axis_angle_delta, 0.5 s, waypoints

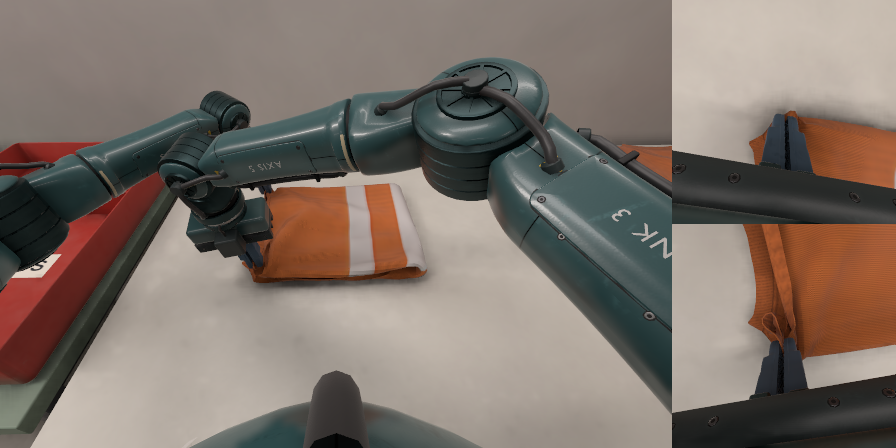R 447 141 846, 14 -13 -98, 13 -98 15, 3. L 656 159 846, 34 -10 -94, 8 -99 13, 2. Base. Head 0 43. Camera 112 0 1242, 73 0 -68, 0 -100 0

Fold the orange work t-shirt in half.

right position: 0.0 0.6 -1.3; rotation: -1.00 -0.01 -0.08 6.3; gripper: 1.9
left position: 0.0 0.6 -1.2; rotation: -1.00 0.00 0.00 5.9; gripper: 1.7
base: 0.0 0.0 0.0
head: 0.0 -0.1
